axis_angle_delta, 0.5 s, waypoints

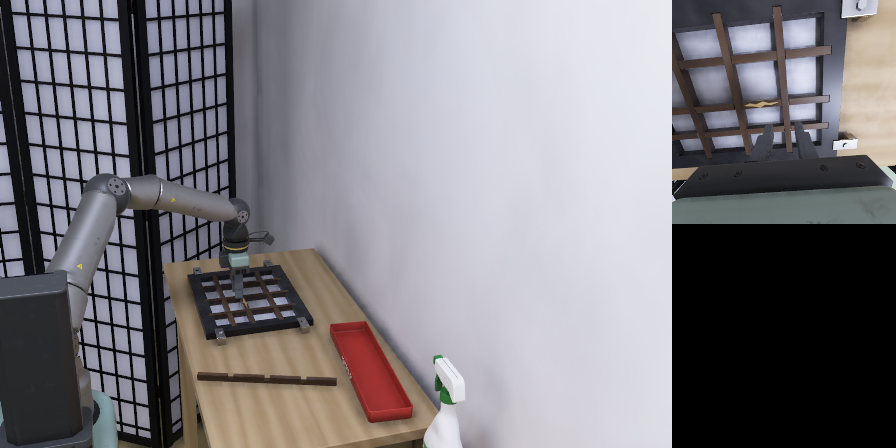R 486 -446 76, 0 0 -100, -100 0 0, 30. Camera -1236 -128 938, 88 -30 -36, -32 -95 3

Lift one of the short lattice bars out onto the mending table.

position: -0.5 0.2 -6.0; rotation: -0.03 0.85 0.53 0.1
